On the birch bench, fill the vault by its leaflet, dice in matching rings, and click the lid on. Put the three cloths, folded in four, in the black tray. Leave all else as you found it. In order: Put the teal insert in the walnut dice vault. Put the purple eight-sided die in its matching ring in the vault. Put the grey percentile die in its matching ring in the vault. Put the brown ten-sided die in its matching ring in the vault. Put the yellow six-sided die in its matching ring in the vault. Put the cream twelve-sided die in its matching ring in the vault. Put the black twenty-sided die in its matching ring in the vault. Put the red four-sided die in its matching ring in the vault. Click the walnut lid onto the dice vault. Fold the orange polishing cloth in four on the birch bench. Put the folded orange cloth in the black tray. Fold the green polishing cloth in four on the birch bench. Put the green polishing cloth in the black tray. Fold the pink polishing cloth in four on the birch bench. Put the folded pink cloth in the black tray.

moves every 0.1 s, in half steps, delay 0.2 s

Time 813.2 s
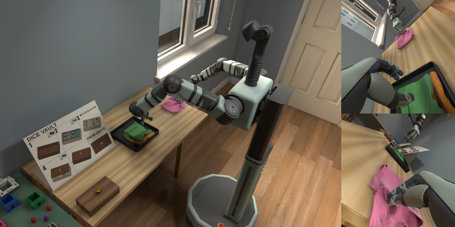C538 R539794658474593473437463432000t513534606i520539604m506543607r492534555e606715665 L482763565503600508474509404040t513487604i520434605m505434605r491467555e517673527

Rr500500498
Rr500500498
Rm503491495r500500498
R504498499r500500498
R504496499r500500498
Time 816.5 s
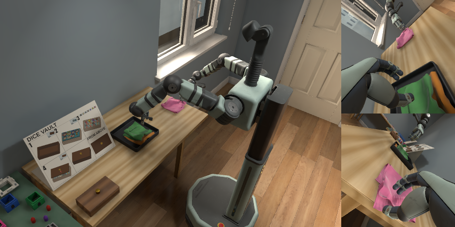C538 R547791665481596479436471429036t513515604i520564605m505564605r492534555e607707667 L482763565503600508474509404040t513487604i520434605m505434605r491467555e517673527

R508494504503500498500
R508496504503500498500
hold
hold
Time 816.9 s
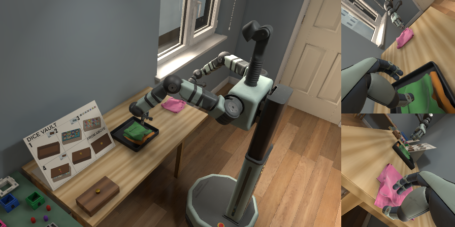C538 R549789666483597481436475427036t513515604i520564605m505564605r492534555e607705667 L482763565503600509474509404040t513487604i520434605m505434605r491467555e517673527

hold
R504500499495500503500t500502500i500498500m500498500
R506504501490502507500i500499500m500499500
R505508504490502510500t500507499i500497499m500497499r500500499
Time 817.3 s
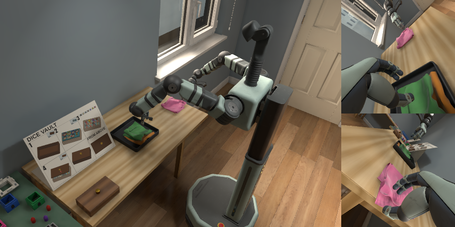C538 R549789667484597482436476427036t513515604i520564605m505564605r492534555e607704667 L482763565503600508474509404040t513487604i520434605m505434605r491467555e517673527

R506506505490502510500t500502500i500497500m500498500r500500501
R507506503490502510500t500503500i500498500r500500501
R507506503491502509500t500507499i499496500m500496500r500500498
R507506503492502510500t500499500i500501500m501500500r500500499
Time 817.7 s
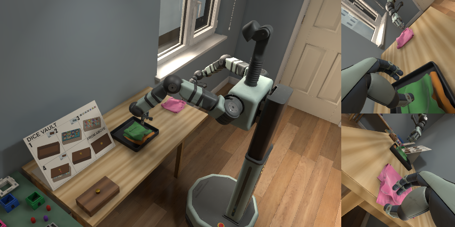C538 R549791667478594475437467430029t513519604i520561605m505561605r492534555e611712669 L482763565503600508474509404040t513487604i520434605m505434605r491467555e517673527

R507506503491502511500i500501500m500500501r500500501
R507506503490502510500i500501500m500501500r500500501
R507506503491502509500e526554492
R503506500491500509500
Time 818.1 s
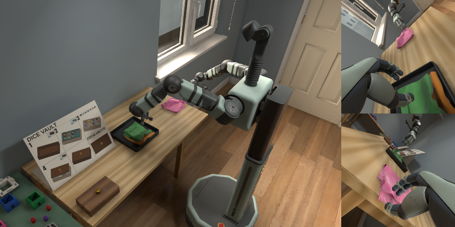C538 R550792668472591469439458433027t513520604i520560605m506560605r492534555e616722669 L482763565503600509474509404040t513487604i520434605m505434605r491467555e517673527

R502508499491500509500
R504510499492500510500
R504506499494500509500
R501502494496500505500
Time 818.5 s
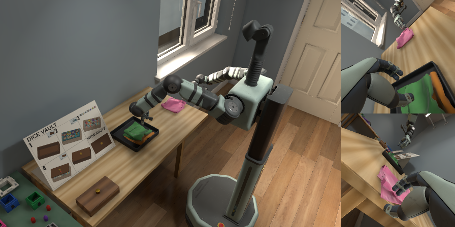C538 R550795668466587463441450437029t513518604i520560605m505560605r492534555e620733666 L482763565503600508474509404040t513487604i520434605m505434605r491467555e517673527

R496498491
R494498487
R494498487
R494496487
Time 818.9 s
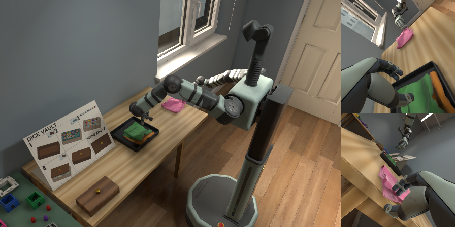C538 R550796668463584460443446439029t513518604i520560605m505560605r492534555e622737665 L483763565503600508474509404040t513487604i520434605m505434605r491467555e517673527

R495496489
R496494488505502494500
R498492490511500488500
R499490491512500486500e474434518
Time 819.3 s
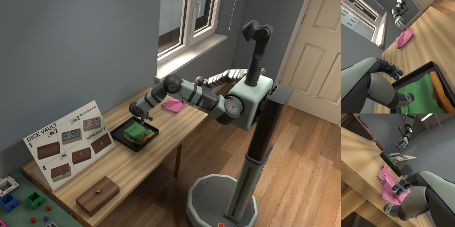C538 R549796666463584460443446439029t513518604i520560605m505560605r492534555e620736664 L482763565503600508474509404040t513487604i520434605m505434605r491467555e517673527

R499492491514500485500
R501492492515500487500
R501492492515500487500
R500494493514500485500
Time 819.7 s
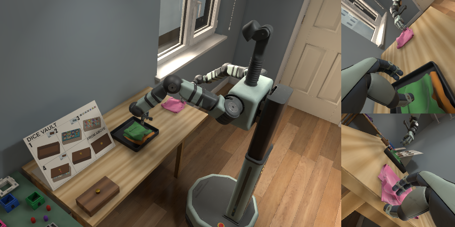C538 R548795665471590468438457434029t513518604i520560605m505560605r492534555e615723668 L482763565503600508474509404040t513487604i520434605m505434605r491467555e517673527

R500498493514498485500
R499500491514498485500
R499500491515498487500
R499500491514498488500
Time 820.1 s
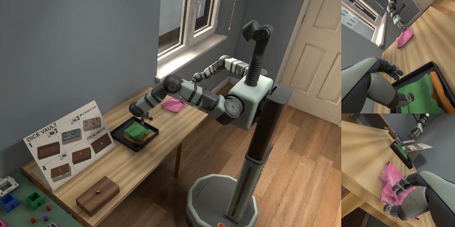C538 R547794665480596478435471430029t513518604i520560605m505560605r492534555e608710667 L482763565503600508474509404040t513487604i520434605m505434605r491467555e517673527

R499502491514498488500
hold
Rt500503500i500499500m500499500
Rt500508499i500497500m500496499r500500498
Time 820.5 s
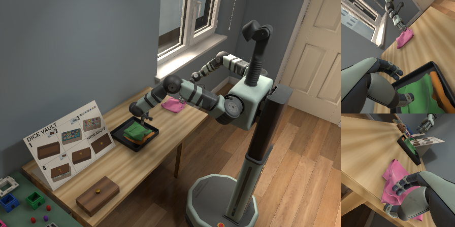C538 R547795664489599488433484427029t513518604i520560605m505560605r492534555e602703664 L482763565503600508474509404040t513487604i520434605m505434605r491467555e517673527

Rt501513497i500494499m500494498
Rt500509498m500495499r500500497
Rt500503500i500498500m500498500
Rt499490502i500505501m500505502r500500502
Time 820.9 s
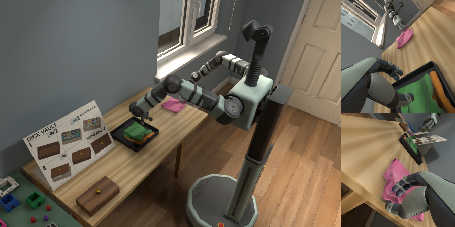C538 R547795664490599489433486427019t513525603i520557605m505557604r492534554e601702663 L482763565503600508474509404040t513487604i520434605m505434605r491467555e517673527

Rr500500503
hold
Rm500502500
hold
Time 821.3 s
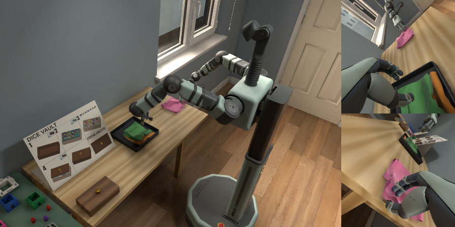C538 R547795664490599489433485427023t513522604i520559605m505558605r492534554e601702663 L482763565503600509474509404040t513487604i520434605m505434605r491467555e517673527

Rt500500501m500499500
R500498497t500504500i500496500m500496500
Rt500505500i500495500m500495500
R499498496t500505500i500495500m500495500
R500498493502500499500t500504500i500495500m500496500
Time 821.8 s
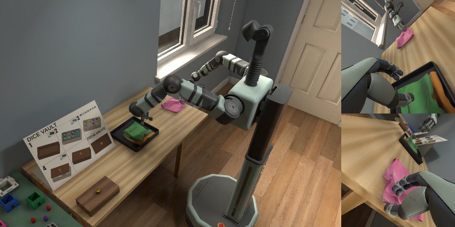C538 R547795664490599489433485427026t512520605i520559605m505559605r492534555e601702663 L482763565503600509474509404040t513487604i520434605m505434605r491467555e517673527

R499500491i500498499m500498499
R498500494t501509497i500495498m500495498r500500498
R498500494t502515495i499493498m500492497
R500498493t502515495i499493499r500500497
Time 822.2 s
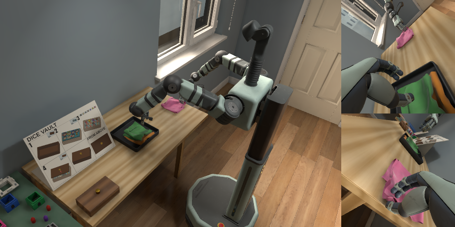C538 R546795663491599490433486427015t512525604i520553605m505553605r492534555e600701662 L482763565503600509474509404040t513487604i520434605m505434605r491467555e517673527

R500498493t501509497
Ri500496499r500500498
R500500497t500503499i500497499m499497500r500500498
Rt500501500i500499499m500499500r500500498
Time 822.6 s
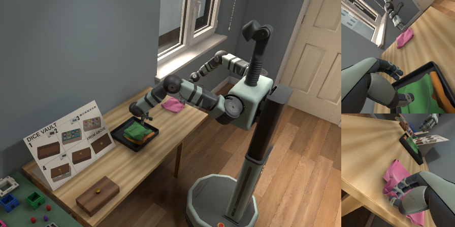C538 R545795662491599490433486427000t514535601i519548604m505548603r492534552e600701662 L482763565503600509474509404040t513487604i520434605m505434605r491467555e517673527

Rt500498501i500499500m500499500r500500498
Rt500497501i500500501m500500501r500501498
Rt499496502i500501501m500501501r500501499
Rr500501501
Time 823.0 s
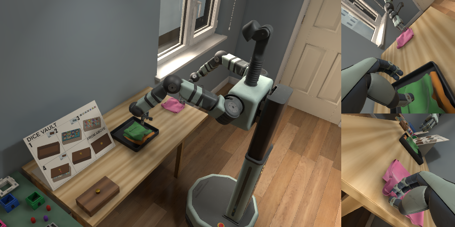C538 R545795661491599490433486427002t514533602i519548604m505548604r492534549e600701662 L482763565503600508474509404040t513487604i520434605m505434605r491467555e517673527

Rr500500502
Rr500499503
hold
Rt500503499i500498500m500498500r500500502
Rt501509497i500495499m500495498r500501500
R502500496t502514495i499493498m499493497r500501498
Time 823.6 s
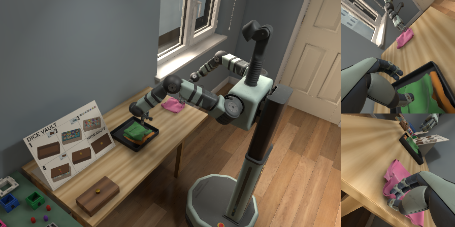C538 R545795661491599490433486427005t513530604i519549605m505549605r492534552e600701662 L482763565503600509474509404040t513487604i520434605m505434605r491467555e517673527

Rt502513495i499493497m499494497
Rr500500498
Rr500500498
R500500497
Rr500501498
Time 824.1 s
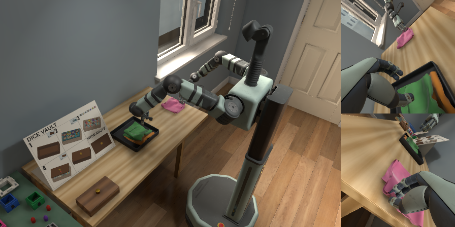C538 R545795661491599490433486427000t513535603i520546604m504546604r492535550e600701662 L482763565503600509474509404040t513487604i520434605m505434605r491467555e517673527

hold
Rr500501498
hold
hold
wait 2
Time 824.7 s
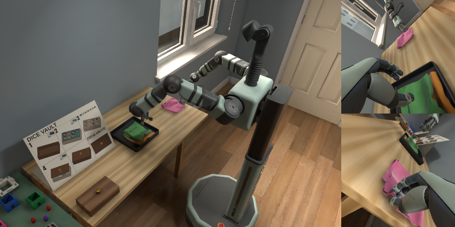C538 R545795661491599490433486427000t513535603i520546604m504546604r492536547e599701662 L482763565503600509474509404040t513487604i520434605m505434605r491467555e517673527

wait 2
R503496498498500501500
R502490496497500502500
R499482496497500502500
R498478494496498505500
R497476492495498506500m500495498
R497478492493500505500
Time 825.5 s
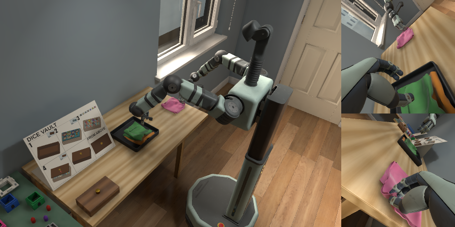C538 R544793660489599488433484427000t514535603i520546604m504546604r492536547e600700662 L482763565503600508474509404040t513487604i520434605m505434605r491467555e517673527

R498478494495500503500
R498478494496498505500
R497476492496498505500
R498478490495500503500
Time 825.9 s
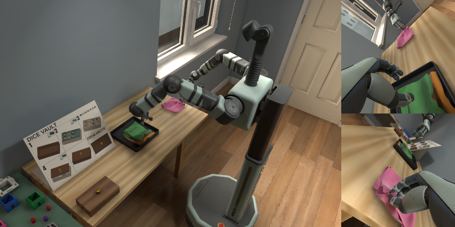C538 R544788659486598484435479427000t514535603i520546604m504545604r492536547e601699663 L482763565503600509474509404040t513487604i520434605m505434605r491467555e517673527

R498478490495500503500
R497478492495498503500
R498482494496498505500
R499488496
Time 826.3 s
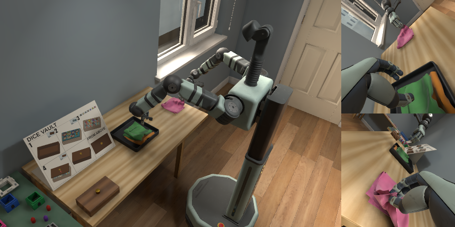C538 R542784657484597481436475428000t514535603i520546604m504545604r492536547e602696663 L482763565503600509474509404040t513487604i520434605m505434605r491467555e517673527

R499494496498500501500
R500496497
hold
hold
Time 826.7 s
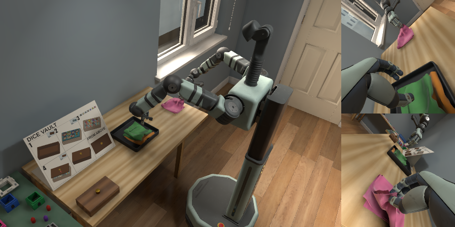C538 R542782656482596479437472428000t514535603i520546604m504545604r492536547e602696663 L482763565503600509474509404040t513487604i520434605m505434605r491467555e517673527

hold
R501494494
R499490491
R494484487498500501500
R491478484
R490476482500498503500
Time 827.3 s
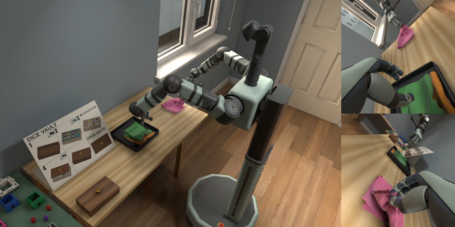C538 R541781656482596479437472428000t514535603i520546604m504545604r492536547e602694663 L482763565503600508474509404040t513487604i520434605m505434605r491467555e517673527

R490478482500498503500
R490478482
R490478482498500501500
R489478481
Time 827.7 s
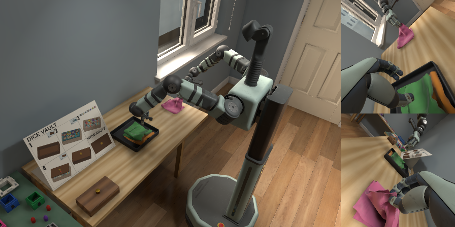C538 R539777652481596478438471427000t514535603i520546604m504545604r492536547e601691662 L482763565503600509474509404040t513487604i520434605m505434605r491467555e517673527

R489480481498498501500
R489482481
R489484481
R488484479
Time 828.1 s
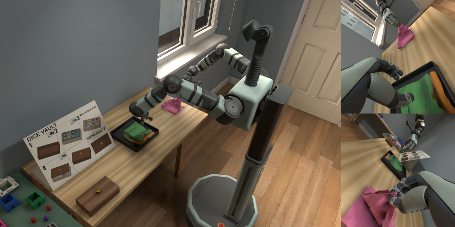C538 R536773649481595477438470427000t514535603i520546604m504545604r492536547e599688660 L482763565503600509474509404040t513487604i520434605m505434605r491467555e517673527

R487486478498498501500
R485488479
R485492479
R487492478
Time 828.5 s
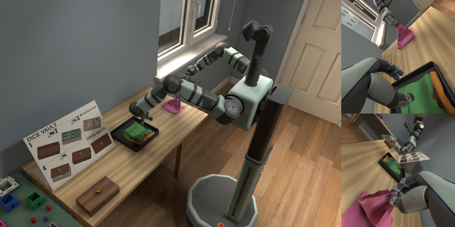C538 R533770645480595476439469427000t514535603i520546604m504545604r492536547e598685658 L482763565503600509474509404040t513487604i520434605m505434605r491467555e517673527

R487492478
R486494476501498502500
R486498476
R489500484500500500500
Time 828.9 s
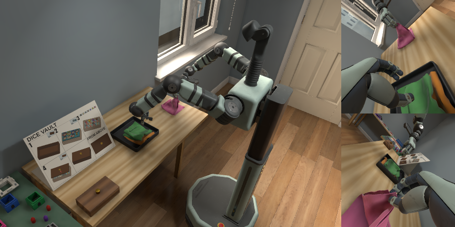C538 R529768640480595476439469427000t514535603i520546604m504545604r492536547e595684655 L482763565503600509474509404040t513487604i520434605m505434605r491467555e517673527

R492502489
R498500494
hold
hold
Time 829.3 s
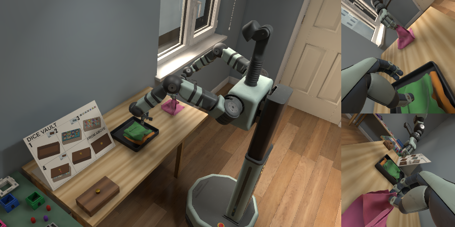C538 R526768636480595476439469427000t514535603i520546604m504545604r492536547e593685653 L482763565503600509474509404040t513487604i520434605m505434605r491467555e517673527

hold
hold
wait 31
R504500502501498502500
R506502505502498503500
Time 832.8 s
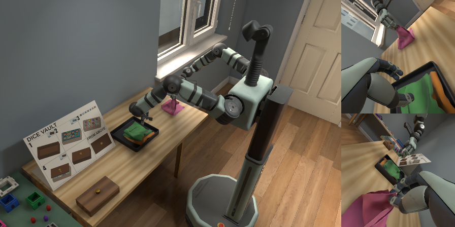C538 R526768636480595476439469427000t514535603i520546604m504545604r492536547e593685653 L482763565503600509474509404040t513487604i520434605m505434605r491467555e517673527

R509502506502498503500
R510502508503498505500
R510502510505496507500
R510504510505496507500
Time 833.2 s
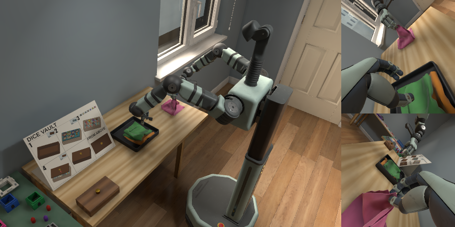C538 R527769637479595477441469425000t514535603i520546604m504545604r492536547e593685653 L482763565503600509474509404040t513487604i520434605m505434605r491467555e517673527

R511504509503496505500
R511504509503496505500
R510504510503496505500
R510504510505498507500
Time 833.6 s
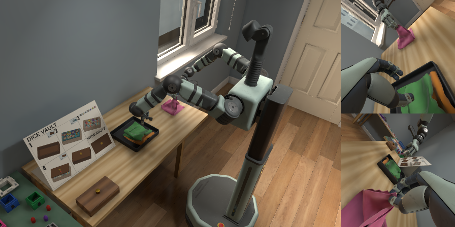C538 R528770639475595479445469423000t514535603i520546604m504545604r492536547e594685654 L482763565503600509474509404040t513487604i520434605m505434605r491467555e517673527

R510504510505498507500
R510504508503496505500
R511504509503496505500
R510506510505496507500
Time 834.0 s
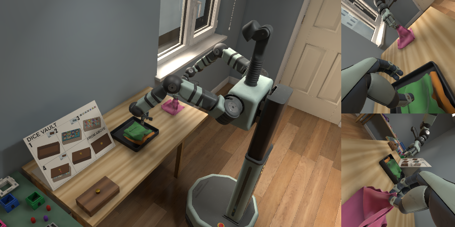C538 R530771642472594482448469421000t514535603i520546604m504545604r492536547e595686655 L482763565503600509474509404040t513487604i520434605m505434605r491467555e517673527

R510508510505498507500
R511508509503498505500
R511508509502496506500
R511508509503496508500
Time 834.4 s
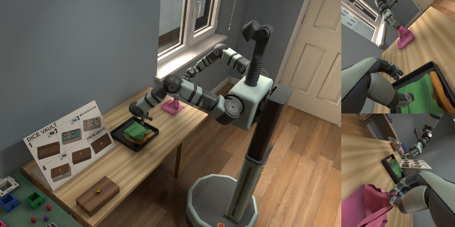C538 R531773644469594484451469418000t514535603i520546604m504545604r492536547e596687656 L482763565503600509474509404040t513487604i520434605m505434605r491467555e517673527

R511510509505498507500
R511510509503498505500
R511510509503496505500
R511512512503496505500
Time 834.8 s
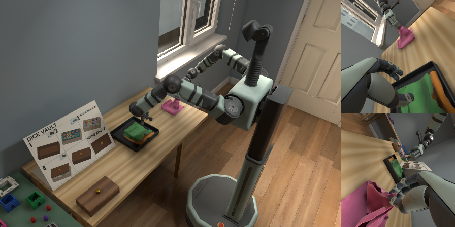C538 R533775646465592485454469417000t514535603i520546604m504545604r492536547e596689657 L482763565503600509474509404040t513487604i520434605m505434605r491467555e517673527

R511512512503498508500
R511512509503498508500
R509508506503498505500
R506504505502498503500
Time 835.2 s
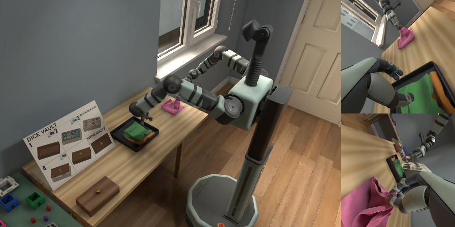C538 R535778649461591486458469415000t514535603i520546604m504545604r492536547e597692659 L482763565503600509474509404040t513487604i520434605m505434605r491467555e517673527

hold
R504500499
hold
hold
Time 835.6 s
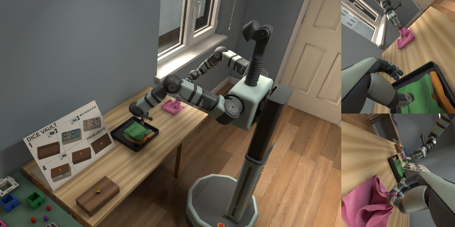C538 R535779650459590487459469414000t514535603i520546604m504545604r492536547e598693660 L482763565503600509474509404040t513487604i520434605m505434605r491467555e517673527

hold
R502498499501498502500
R499496498
R498496497501498504500
R496496498502496506500
R497496500502496506500
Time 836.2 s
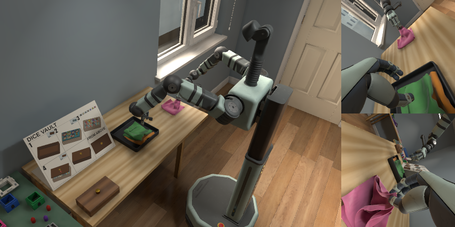C538 R535778649459590487460469413000t514535603i520546604m504545604r492536547e598693660 L482763565503600509474509404040t513487604i520434605m505434605r491467555e517673527

R496494498502496506500
R496494498502496506500
R496494498503496505500
R496494498503496505500
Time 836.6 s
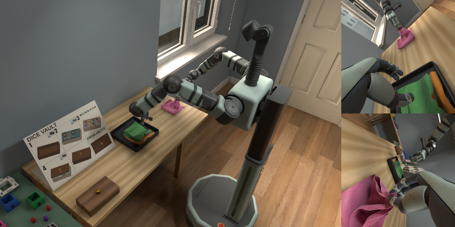C538 R534778649455588487465469412000t514535603i520546604m504545604r492536547e598694660 L482763565503600509474509404040t513487604i520434605m505434605r491467555e517673527

R496494498502496506500
R496496498502496506500
R496496501502496506500
R496496501501496504500
